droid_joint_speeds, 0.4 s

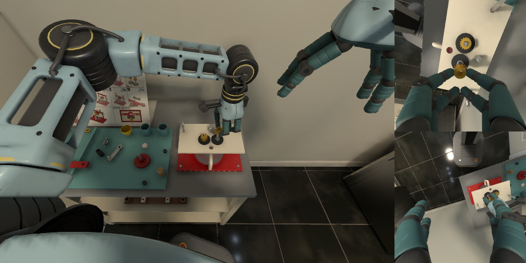R joints 152 29 -120 94 -38 95 142, 403 -120 420, 0 0 -100, 0 100 0, 112, tips 19 -66 131, 19 66 131, -19 66 131, -19 -66 131. L joints 107 20 -105 91 -76 81 100, 472 36 187, 2 1 -100, 86 51 3, 18, tips 19 17 131, 19 -18 131, -19 -8 128, -19 8 128. Torso joints 730. Base. Camera 126 23 585, 60 19 -78, 30 -95 0

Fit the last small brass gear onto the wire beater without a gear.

[0.00, 0.00, 0.00, 0.00, 0.00, 0.00, 0.00, 0.00, 0.000, 0.000, 0.000, 0.000, 0.000, 0.000, 0.000, 0.000, 0.000, 0.000, 0.000, 0.000, -0.07, 0.01, -0.02, 0.01, -0.04, -0.07, -0.09, 0.97, 0.000, 0.000, 0.000, 0.000, 0.002, -0.001, 0.000, 0.000, 0.000, 0.000, 0.000, 0.000, 0.000, 0.000, 0.000, 0.000]
